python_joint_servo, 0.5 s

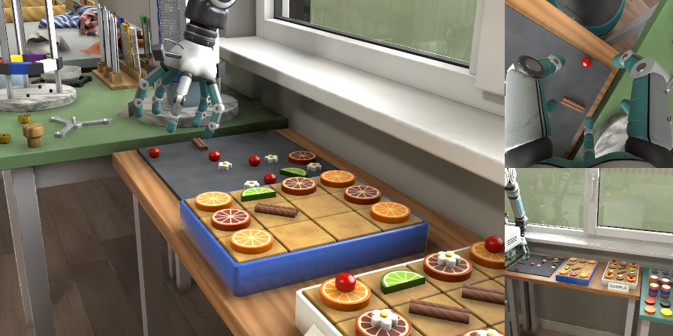R joints -16 68 79 9 52 -58, 548 168 70, -34 3 -94, 38 92 -11, 119, tips 0 -68 146, 64 -21 147, 40 55 147, -40 55 147, -65 -21 147. Torso joints 802. Base. Camera 212 -940 400, 38 85 -35, 91 -41 -1
arm.servo_j([-0.272, 1.184, 1.384, 0.151, 0.906, -1.006])
arm.gripper.move(0.119)
arm.move_thumb(0.000, -0.068, 0.146)
arm.move_index(0.064, -0.021, 0.147)
arm.move_middle(0.040, 0.055, 0.147)
arm.move_ring(-0.040, 0.055, 0.147)
arm.move_little(-0.065, -0.021, 0.147)
torso.move(0.802)
base.move(0.000, 0.000, 0.000)

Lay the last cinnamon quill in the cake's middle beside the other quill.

arm.servo_j([-0.282, 1.185, 1.382, 0.149, 0.907, -1.006])
arm.gripper.move(0.120)
arm.move_index(0.065, -0.021, 0.147)
